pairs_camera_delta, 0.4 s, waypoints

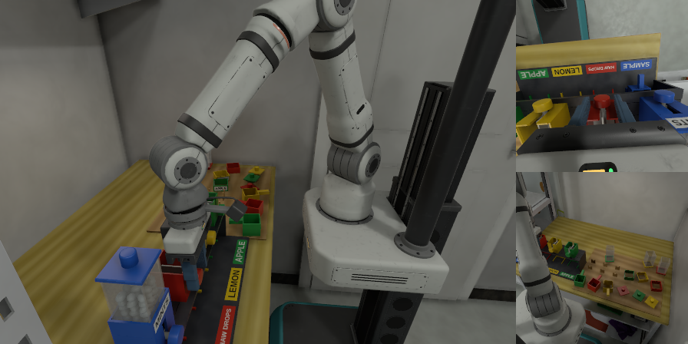R -114 187 499, 3 90 43, -7 43 -90, 44. Base. Camera 549, 2 -90 -43

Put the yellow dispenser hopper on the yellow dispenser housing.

position x=-7 y=-86 z=-1 rotation rx=+0.1 ry=-0.5 rz=-0.5 grip=+23
